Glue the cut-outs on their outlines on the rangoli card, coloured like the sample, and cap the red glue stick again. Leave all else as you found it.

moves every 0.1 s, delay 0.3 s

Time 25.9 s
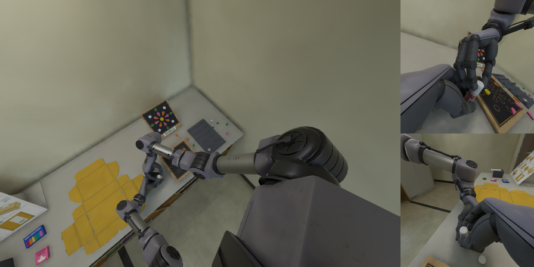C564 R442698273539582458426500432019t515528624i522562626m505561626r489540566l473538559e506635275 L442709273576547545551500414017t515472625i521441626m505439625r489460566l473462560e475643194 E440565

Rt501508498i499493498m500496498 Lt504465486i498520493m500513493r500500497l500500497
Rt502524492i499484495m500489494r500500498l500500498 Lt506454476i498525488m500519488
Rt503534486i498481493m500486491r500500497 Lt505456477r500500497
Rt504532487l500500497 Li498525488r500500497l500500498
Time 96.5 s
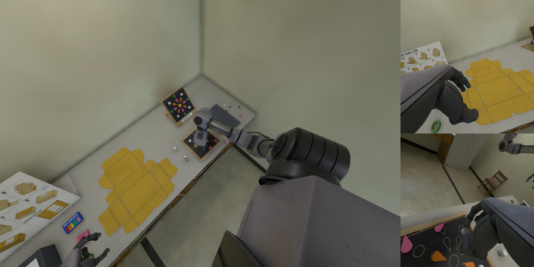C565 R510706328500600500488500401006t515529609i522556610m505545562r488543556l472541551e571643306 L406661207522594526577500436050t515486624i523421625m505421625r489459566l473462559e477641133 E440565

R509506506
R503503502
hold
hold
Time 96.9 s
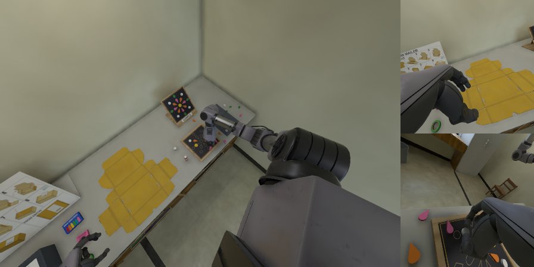C565 R521712336500600499498499400006t515529609i522556610m505545562r488543556l472541551e573641309 L406661207522594526577500436050t515486624i523421625m505421625r489459566l473462559e477641133 E440565

hold
R500504500
R501508500501499500500
R500509500
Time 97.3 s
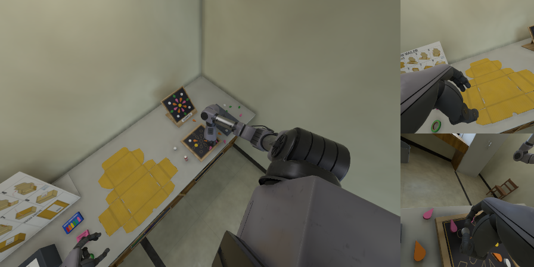C565 R521712337500600500498500400006t515529609i522556610m505545562r488543556l472541551e573641309 L406661207522594526577500436050t515486624i523421625m505421625r489459566l473462559e477641133 E440565

R500508500
R500507500
R500505500
R500503500
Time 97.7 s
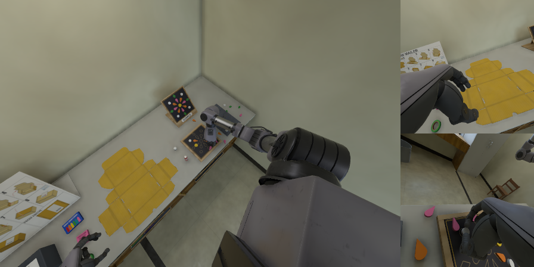C565 R521715337500600500499500400006t515529609i522556610m505545562r488543556l472541551e571642308 L406661207522594526577500436050t515486624i523421625m505421625r489459566l473462559e477641133 E440565

hold
hold
Rt501504499i500496498
R501501499t500500501i500499500
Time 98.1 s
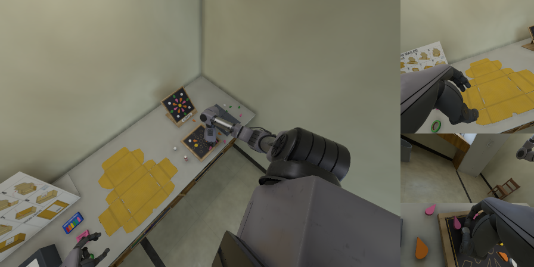C565 R521716337500600501499501400006t515530608i522557610m505545562r488543556l472541551e570642307 L406661207522594526577500436050t515486624i523421625m505421625r489459566l473462559e477641133 E440565

Rt500499500i500501500
R501500500
R500498500t500498500i500502500
R501496500499501499500t500498500i500503500m500500501r500499501l500500501
R503491502500503498500t500495500i501508500m500499505r500498505l500499504
R507487505500507497500t500493500i501510500m500498507r500499505l501497506
R514488511500515495500t500491500i501512500m500498508r500499505l501498506
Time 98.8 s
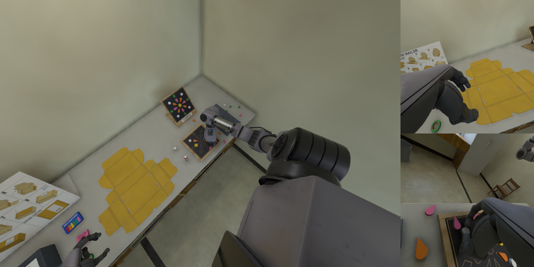C565 R521716337500600500499500400009t515528608i522559610m505545562r488543556l472541551e570642308 L406661207522594526577499436050t515486624i523421625m505421625r489459566l473462559e477641133 E440565

R521492518500523492500t500494500m500500506r500499505
R525495522499528490500t500498500m500500505r500499505l500500502
R527496524498530489500t500501500i500501500
R528498525497531489500l500499501
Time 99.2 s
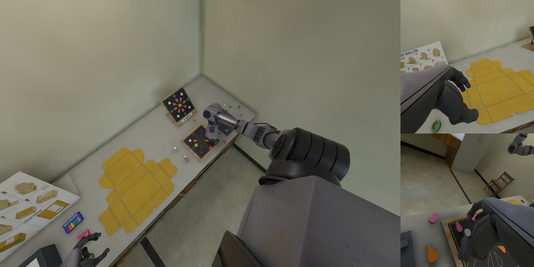C565 R527711341508600500479502402023t515519608i523571610m505543571r489541562l473538558e578637313 L406661207522594526577500436050t515486624i523421625m505421625r489459566l473462559e477641133 E440565

R528499525496531489500
R526501522495528491500
R524502520495526492500
R518503515496518494500
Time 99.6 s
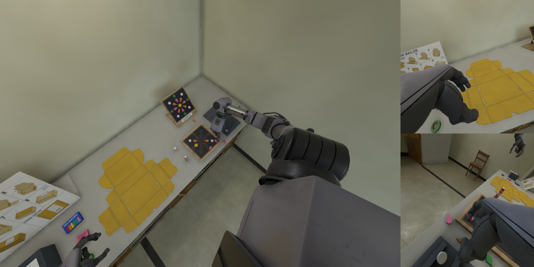C565 R539710351522597489439505421023t515520608i523572610m505543574r489540566l473537559e584628321 L406661207522594527577500436050t515486624i523421625m505421625r489459566l473462559e477641133 E440565

R511504509498511497500
R504503504499505499500
hold
R500500500500500500500
